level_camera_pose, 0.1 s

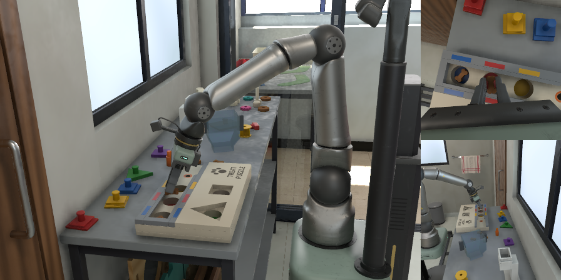R -122 490 1048, -38 92 -3, -7 0 100, 18. Camera 569, -1 33 94, 100 3 0
R470623512462592497493500600018

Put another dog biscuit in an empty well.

R470626512462592497492500600015
